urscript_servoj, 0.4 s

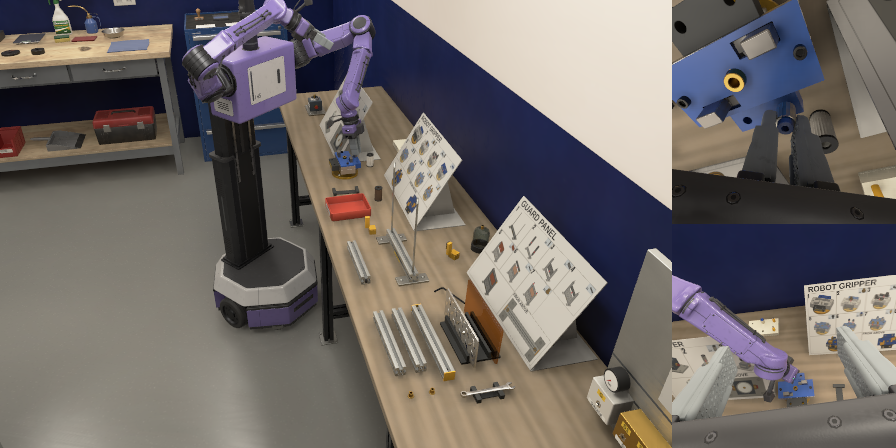R joints 130 39 101 116 86 69 18, 388 48 560, 47 67 -57, 82 -57 0, 94. L joints 120 37 36 123 65 58 -97, 431 180 88, 18 5 -98, -28 96 -1, 17. Torso joints 815. Base. Camera 1741 -1558 1138, -53 65 -54, 78 63 -2
servoj([2.2706, 0.6857, 1.7575, 2.0323, 1.5078, 1.1994, 0.3081]) # right
rq_move(0) # right
servoj([2.0919, 0.6418, 0.6363, 2.1430, 1.1275, 1.0099, -1.6954]) # left
rq_move(210) # left
set_torso([0.815])
set_base([0.000, 0.000, 0.0000])

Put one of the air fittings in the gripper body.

servoj([2.0389, 0.6358, 0.6989, 2.0875, 1.1825, 1.1338, -1.3095]) # left
rq_move(169) # left
set_base([0.000, 0.000, -0.0001])
